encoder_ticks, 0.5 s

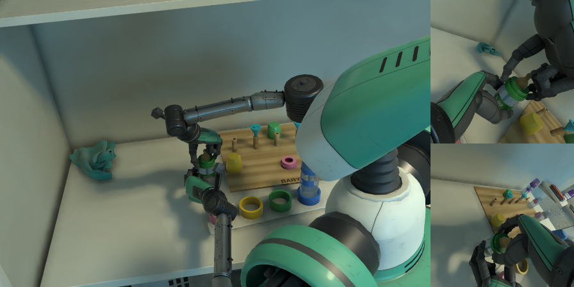R joints 99 16 -100 62 71 -110 137, 589 -165 124, 1 -1 -100, -6 -100 0, 49, tips 15 12 124, 25 75 125, 6 78 126, -10 42 56, -22 42 51. L joints 35 3 -52 81 -23 -34 127, 589 -161 68, 40 -85 -33, -90 -43 1, 45, tips 16 -12 124, 24 -71 125, 7 -73 125, -10 -43 56, -22 -42 51. Torso joints 255. Base. Camera -126 545 883, 56 -60 -57, -76 -65 -6
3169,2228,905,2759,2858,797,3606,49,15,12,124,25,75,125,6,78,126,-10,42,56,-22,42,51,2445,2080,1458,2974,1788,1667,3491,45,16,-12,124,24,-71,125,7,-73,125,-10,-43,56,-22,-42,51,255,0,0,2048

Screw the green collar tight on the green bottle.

3215,2374,864,3025,2749,983,3339,59,15,10,124,24,84,125,6,84,125,-10,39,62,-21,40,57,2444,2078,1459,2966,1784,1668,3493,30,16,-59,109,21,-49,118,5,-50,116,-11,-42,56,-21,-42,51,254,0,0,2048
